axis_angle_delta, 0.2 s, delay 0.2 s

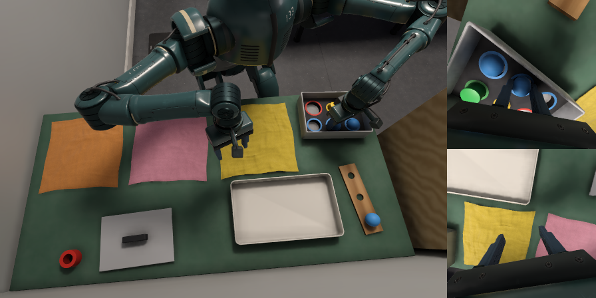R 368 -244 146, 18 0 -98, 0 -100 0, 70. L 406 137 34, 0 0 -100, -1 -100 0, 34. Base. Camera 575 -362 798, -31 14 -94, 44 90 -1

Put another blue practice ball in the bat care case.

right position: 0.0 0.0 0.0
left rotation: 0.99 0.13 0.02 0.2; gripper: 4.6
base: 0.0 0.0 0.0
